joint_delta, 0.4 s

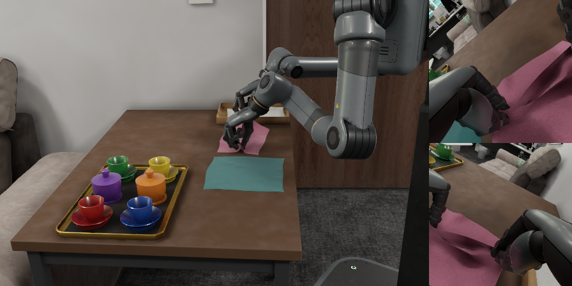R joints 20 28 -52 109 22 -56 38, 495 37 51, -7 23 -97, 87 49 5, 0, tips 14 46 121, 24 48 124, 6 58 122, -14 43 56. L joints -12 22 -37 119 -23 -78 68, 434 172 16, 3 -3 -100, -90 -45 -1, 0, tips 15 -37 123, 24 -51 125, 6 -55 122, -14 -43 56. Torso joints 659. Base. Camera -338 1290 584, 57 -73 -38, -80 -60 -4

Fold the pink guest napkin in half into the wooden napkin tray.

R499496500500490490510500t507524487i499482491m500490495r500500500 L492505505514506510497500t504477491i499514494m500504499r500500500 B500500500
